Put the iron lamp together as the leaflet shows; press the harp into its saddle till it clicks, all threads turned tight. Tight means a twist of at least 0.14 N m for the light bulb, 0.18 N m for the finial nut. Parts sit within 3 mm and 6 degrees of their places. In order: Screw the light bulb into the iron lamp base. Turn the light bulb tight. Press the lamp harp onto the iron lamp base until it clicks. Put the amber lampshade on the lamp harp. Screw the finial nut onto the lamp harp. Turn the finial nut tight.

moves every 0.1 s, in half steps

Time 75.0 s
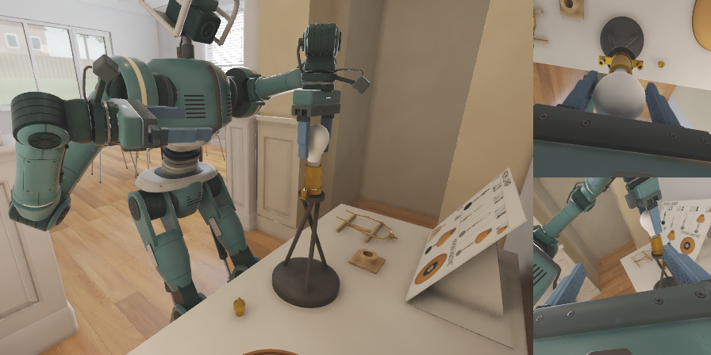C518 R468517375580507560557520421110e382562381 L526533393500600500441500419069e536491466

L501500502499394498500
L500500500500394500500
L500500500500394500500
L500500500500392500500
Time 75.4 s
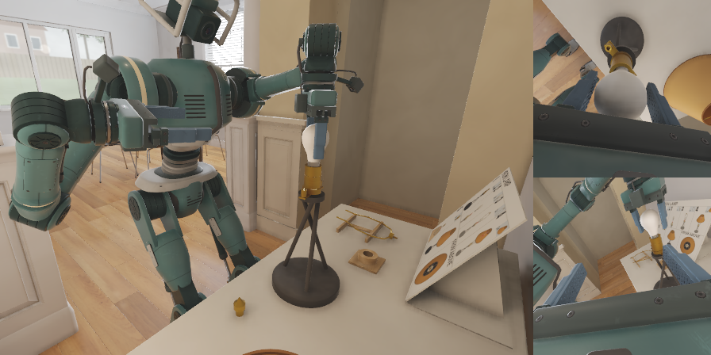C518 R468517375580507560557520421110e382562381 L526533393500600500517500401069e536489467

L500500500500402500500
L500500500500438500500
L500500500500478500500
hold
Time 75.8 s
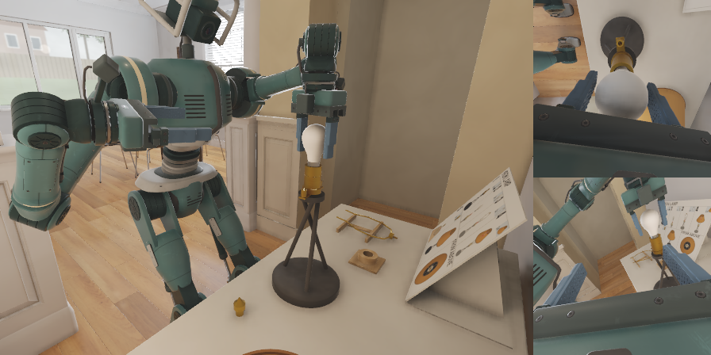C518 R468517375580507560557520421110e382562381 L526533393500600500560500420069e536489467

hold
L500500500500544500485
L500500500500588500500
L500500500500606500500
